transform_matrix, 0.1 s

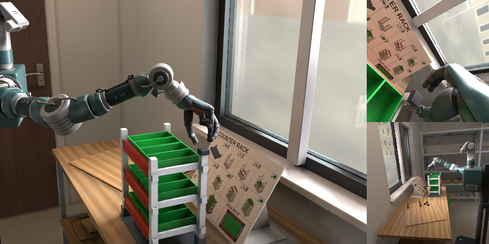R 696 -536 371, 11 -39 -91, 97 25 2, 35, tips 16 21 125, 24 71 126, 7 71 125, -10 42 57, -22 41 52. Base. Camera 394 -1628 776, 21 93 -30, 98 -21 2
matrix: -0.222 0.968 0.115 0.696 0.887 0.250 -0.389 -0.536 -0.406 0.015 -0.914 0.371; gripper: 0.035; thumb: 0.016 0.021 0.125; index: 0.024 0.071 0.126; middle: 0.007 0.071 0.125; ring: -0.010 0.042 0.057; little: -0.022 0.041 0.052
base: 0.000 0.000 0.000

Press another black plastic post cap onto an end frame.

matrix: -0.249 0.961 0.117 0.687 0.885 0.275 -0.376 -0.501 -0.394 0.010 -0.919 0.382; gripper: 0.039; thumb: 0.016 0.020 0.125; index: 0.024 0.073 0.126; middle: 0.007 0.073 0.125; ring: -0.010 0.041 0.061; little: -0.022 0.040 0.055
